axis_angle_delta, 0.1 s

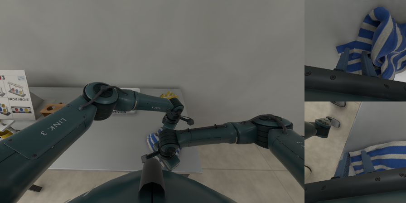R 302 -53 13, 0 1 -100, 82 57 0, 27. L 458 -97 17, 0 0 -100, -87 50 0, 28. Base. Head 0 43. Camera 112 0 577, 73 0 -68, 0 -100 0

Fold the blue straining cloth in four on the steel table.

right position: 0.2 0.1 -0.2; rotation: -0.49 -0.86 -0.10 0.1; gripper: 2.3
left position: -0.1 0.1 0.0; gripper: 2.4
base: 0.0 0.0 0.0
